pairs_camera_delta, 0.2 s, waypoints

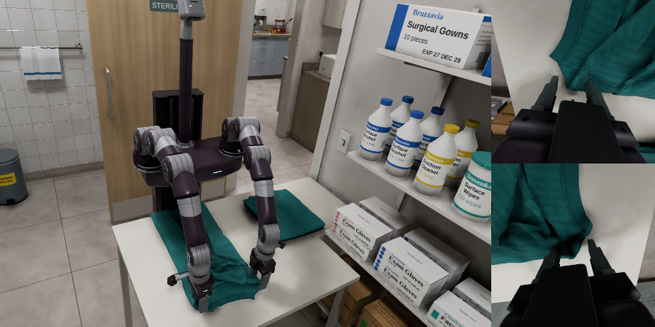R -157 471 1153, -6 86 51, 49 47 -73, 56. L 47 434 1259, -15 87 46, -49 -48 73, 56. Base. Camera 1815, 10 -87 -48

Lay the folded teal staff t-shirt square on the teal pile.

R: position x=+0 y=+1 z=+0 | L: position x=+0 y=+1 z=+0 | base forward=+0 left=+0 turn_left=+0.0
